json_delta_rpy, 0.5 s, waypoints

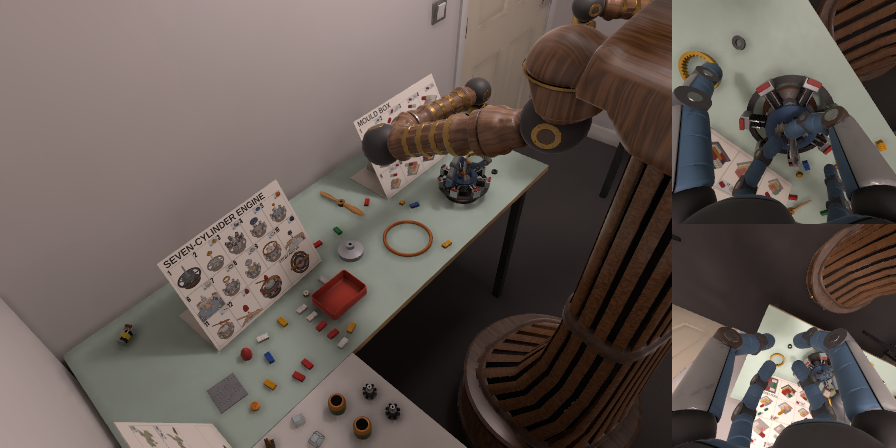R 435 -301 1116, 0 0 -100, 10 100 0, 43, tips 0 -32 179, 32 0 179, 0 31 179, -32 0 179. L 540 -28 908, -1 0 -100, -97 -25 1, 9, tips 0 14 163, 115 0 177, 1 -15 163, -116 0 177. Base. Camera -409 981 1965, 64 -32 -70, -52 -85 -9

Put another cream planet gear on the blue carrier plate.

{"right": {"position": {"x": -0.1, "y": -0.2, "z": -0.1}, "rotation": {"roll": -0.1, "pitch": 0.0, "yaw": 0.0}, "thumb": {"thumb_x": 0.0, "thumb_y": -0.7, "thumb_z": 0.3}, "index": {"index_x": 0.3, "index_y": 0.0, "index_z": 0.1}, "middle": {"middle_x": 0.0, "middle_y": 0.3, "middle_z": 0.1}, "ring": {"ring_x": -0.3, "ring_y": 0.0, "ring_z": 0.1}}, "left": {"position": {"x": 0.2, "y": 0.0, "z": -1.8}, "rotation": {"roll": -0.1, "pitch": -0.1, "yaw": 0.0}, "grip": 0.00, "thumb": {"thumb_x": 0.0, "thumb_y": -2.0, "thumb_z": -2.0}, "index": {"index_x": 10.0, "index_y": 0.0, "index_z": -4.5}, "middle": {"middle_x": -2.6, "middle_y": 5.0, "middle_z": -4.0}, "ring": {"ring_x": -10.1, "ring_y": 0.0, "ring_z": -4.6}}, "base": {"forward": 0.1, "left": 0.0, "turn_left": 0.0}}
